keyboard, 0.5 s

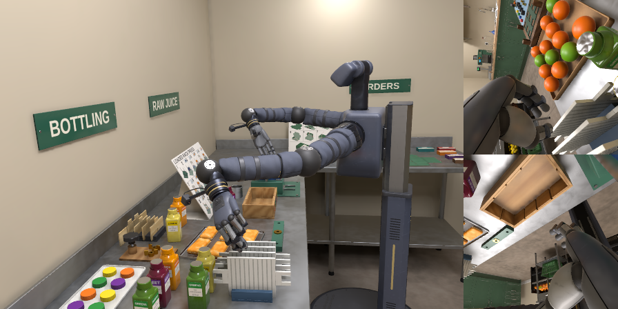R 116 312 1603, 9 10 -99, 38 92 13, 96, tips 15 -36 106, 21 130 107, 4 129 109, -15 123 109, -31 121 88. L 6 431 887, 57 82 -8, 14 0 99, 16, tips 15 -31 124, 24 -63 125, 6 -62 126, -10 -40 66, -22 -39 59. Base. Camera 1414, -1 21 98, 100 5 0

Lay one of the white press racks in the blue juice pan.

R> ring 0 7 -4 little 0 4 -4 L> f37 x1
